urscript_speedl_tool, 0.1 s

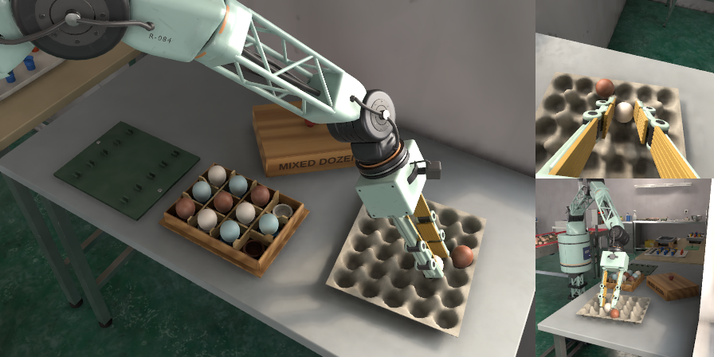R 326 824 582, 50 83 -24, -43 0 -90, 39. Base. Camera 876, 0 72 69, 100 -1 0

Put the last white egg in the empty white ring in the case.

speedl(in_tool([0.046, -0.002, -0.067, 0.00, 0.00, 0.00]), a=5)
rq_move(205)
set_base([0.000, 0.000, 0.00])
